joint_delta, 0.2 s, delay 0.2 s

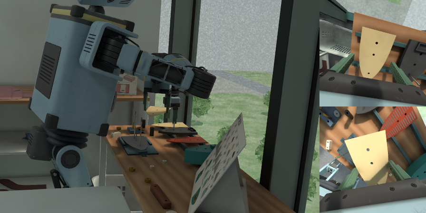R joints 84 28 -82 129 76 -100 -132, 301 -80 979, 1 -1 -100, 76 -65 1, 88. L joints 77 29 -80 75 69 -82 -145, 532 184 855, 0 -1 -100, -20 -98 1, 103. Torso joints 497. Base. Camera -567 -1698 1394, 47 86 -21, 88 -47 6

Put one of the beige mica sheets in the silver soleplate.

R542389420523505535391491 L499499500499500500500500 B500500500
